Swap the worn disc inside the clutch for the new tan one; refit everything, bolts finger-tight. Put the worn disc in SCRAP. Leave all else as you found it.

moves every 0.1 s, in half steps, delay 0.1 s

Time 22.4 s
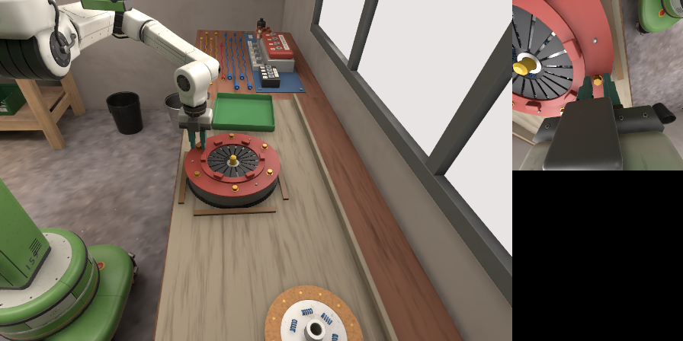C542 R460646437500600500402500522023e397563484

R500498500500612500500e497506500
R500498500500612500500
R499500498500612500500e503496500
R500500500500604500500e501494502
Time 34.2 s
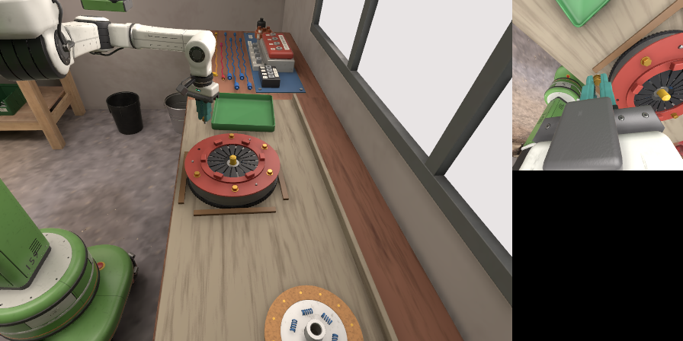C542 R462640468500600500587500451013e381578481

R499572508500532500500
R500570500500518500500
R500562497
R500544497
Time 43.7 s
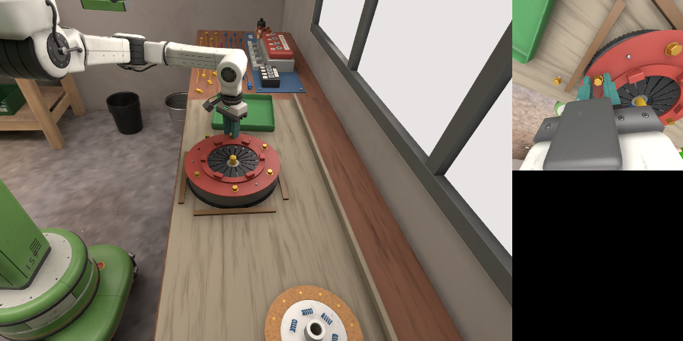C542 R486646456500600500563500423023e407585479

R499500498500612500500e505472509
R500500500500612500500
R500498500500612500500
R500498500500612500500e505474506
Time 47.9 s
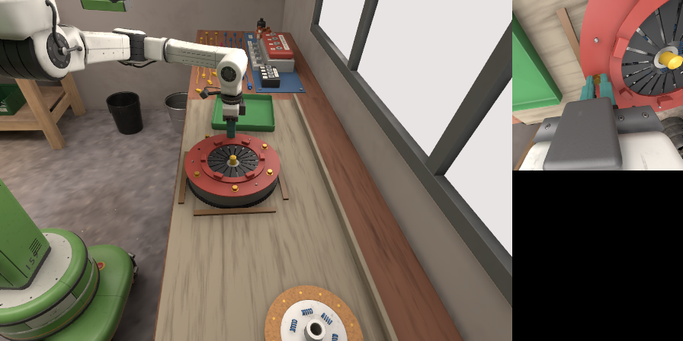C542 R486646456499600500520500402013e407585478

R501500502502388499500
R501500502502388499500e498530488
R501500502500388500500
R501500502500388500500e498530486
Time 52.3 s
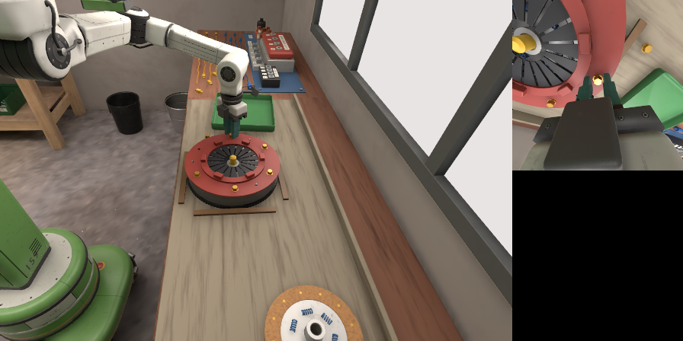C542 R486646456500600500441500581023e410567482

hold
hold
hold
R499500498500498500485
hold
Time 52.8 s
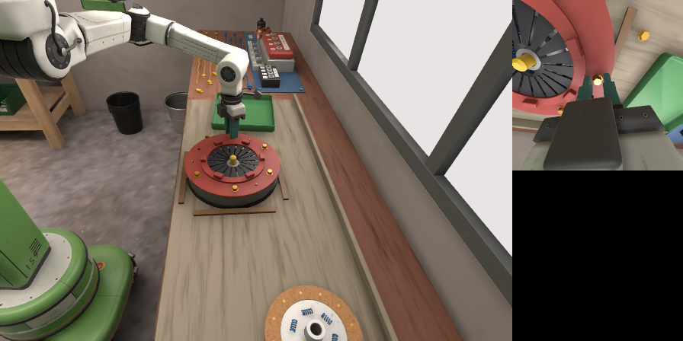C542 R486646456500600500447500585023e410567482

hold
hold
hold
hold
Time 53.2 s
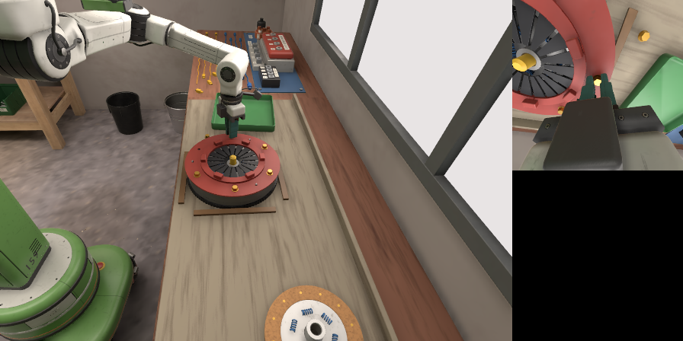C542 R486646456500600500447500585013e410567482

R500498500500484500500
R500498500500442500500
R500498500500406500500
R500498500500392500500e496514498
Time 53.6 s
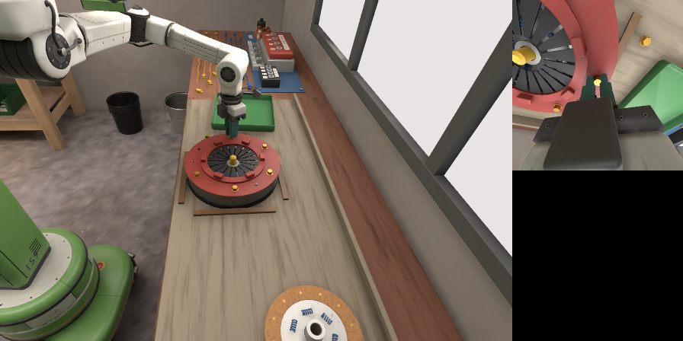C542 R486646456500600500420500560013e410569482

R500498500500388500500
R500498500500388500500e500512497
R500498500500388500500
R500498500500388500500
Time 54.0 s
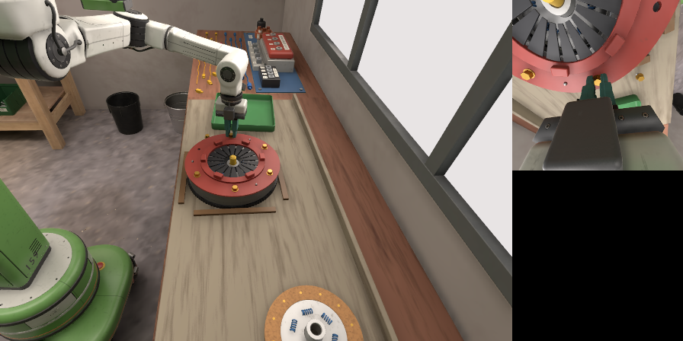C542 R486646456500600500400500494013e409572482

R500498500500388500500e497516497
R500498500500388500500
R500498500500388500500
R500498500500388500500e496520495
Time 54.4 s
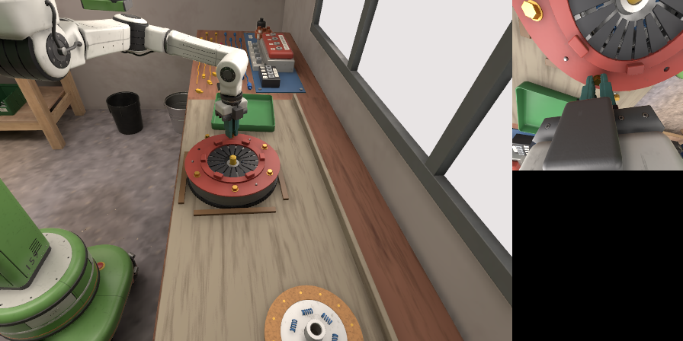C542 R486646456500600500443500418013e408577481

R500498500500388500500
R500498500500388500500
R500498500500388500500e498524494
R500498500500388500500
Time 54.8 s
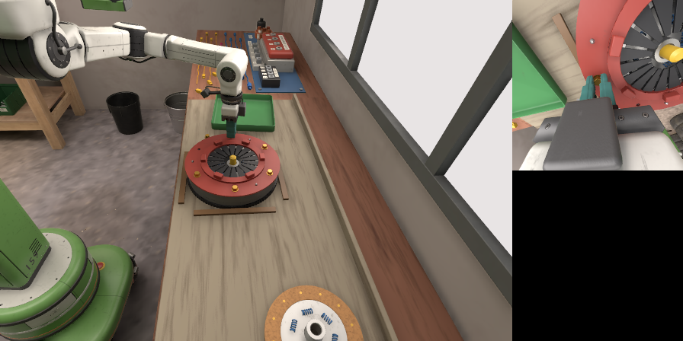C542 R486646456500600500520500402013e407582479

R500498500500388500500e496524493
R500498500500388500500
R500498500500388500500e495526491
R500498500500388500500
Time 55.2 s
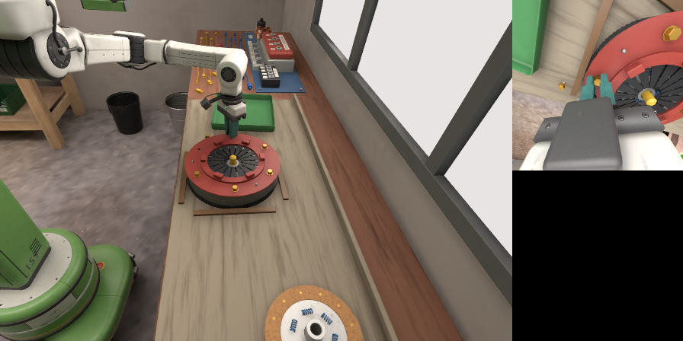C542 R486646456500600500579500438013e406587478

R500498500500388500500e497528490
R500498500500388500500
R500498500500388500500
R500498500500388500500e497534484
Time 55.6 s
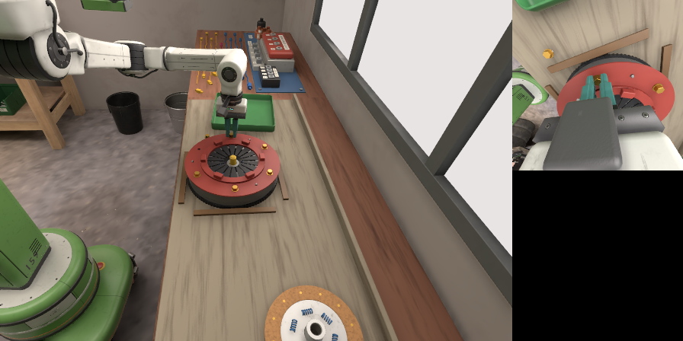C542 R486646456500600500599500514013e406594475

R500498500500388500500
R500498500502388499500e499532483
R500498500502406499510
R500498500500446500500
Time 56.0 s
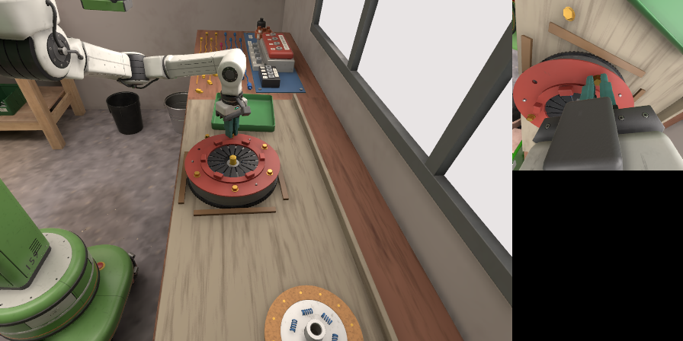C542 R486646456500600500559500581013e406601471

hold
hold
hold
hold
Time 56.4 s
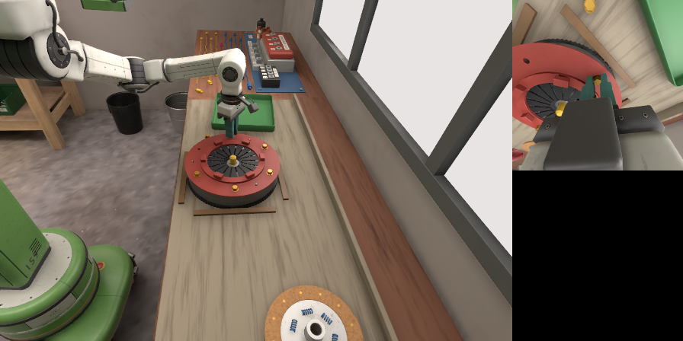C542 R486646456500600500546500589023e406602471

R500500500500518500500
R500500500500558500500e498480513
R500500500500594500500
R500500500500608500500e497462521
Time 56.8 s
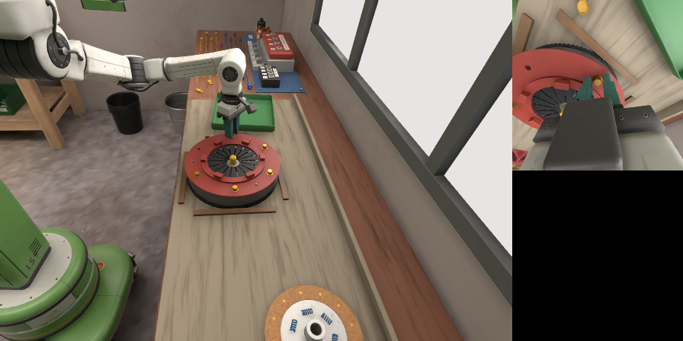C542 R486646456500600500575500566023e406598473

R499500498500612500500
R497498500500612500500e500462518
R500500500498612501500
R500500500498612501500
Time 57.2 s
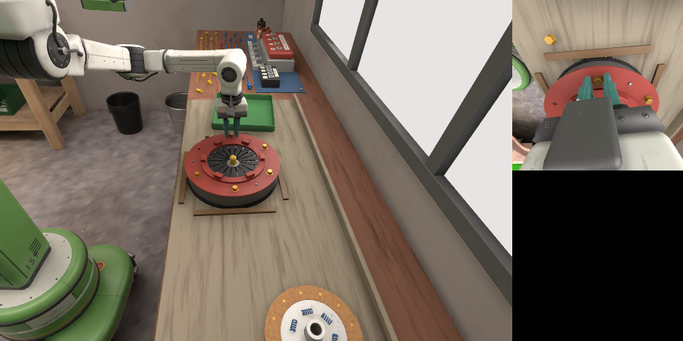C542 R486646456500600500600500492023e406591476

R500500500499612498500e502468512
R500498500499612498500
R500498500500610500500
R500500500500612500500e503470510
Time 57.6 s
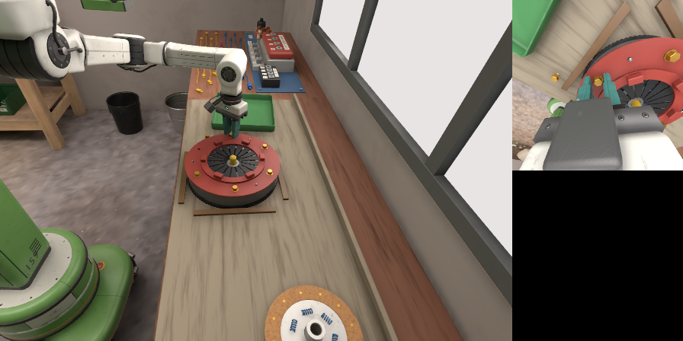C542 R486646456500600500570500429023e407585478

R500500500500612500500
R500498500500612500500
R499500498500612500500e505474506
R499500498500612500500
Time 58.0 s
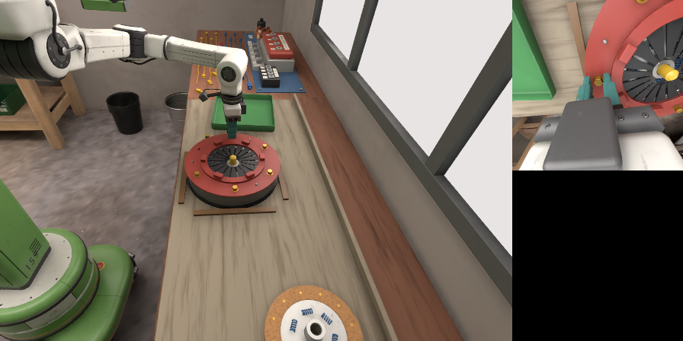C542 R486646456500600500487500401023e407579480

R500500500500612500500
R500500500500612500500e507476505
R498498501500612500500
R500498500500610500500
